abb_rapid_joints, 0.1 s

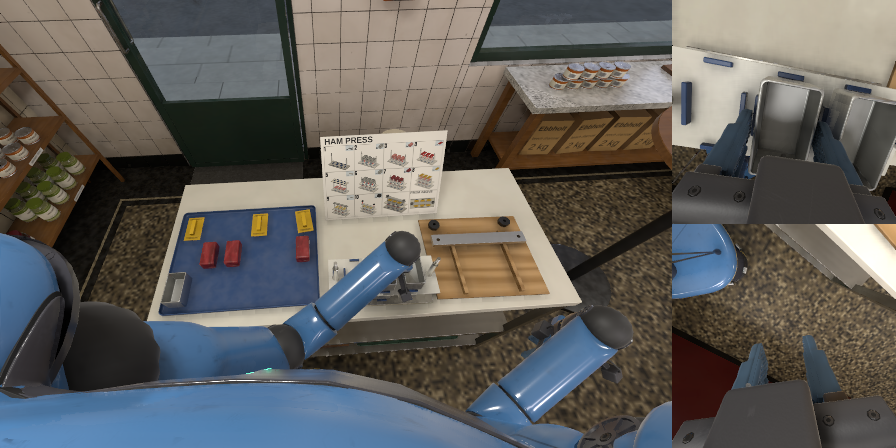R joints 44 -3 113 0 -110 -105, 316 -444 982, 0 0 -100, 87 -49 0, 40. L joints -41 13 94 -10 -100 53, 451 -60 990, 20 5 -98, 24 -97 0, 65. Torso joints 831. Base. Camera 99 13 1744, 54 10 -84, 19 -98 0
T_ROB_R: MoveAbsJ [44.0,-3.2,113.3,0.0,-109.9,-104.7], vmax, fine, tool0;
T_ROB_R: g_MoveTo 39.7;
T_ROB_L: MoveAbsJ [-41.3,13.4,93.6,-9.9,-99.9,52.6], vmax, fine, tool0;
T_ROB_L: g_MoveTo 65.4;
Set_torso [831.1];
Set_base [0.0,0.0,0.0];

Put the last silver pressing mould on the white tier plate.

T_ROB_L: MoveAbsJ [-41.2,13.8,95.6,-10.0,-102.2,52.1], vmax, fine, tool0;
T_ROB_L: g_MoveTo 70.4;
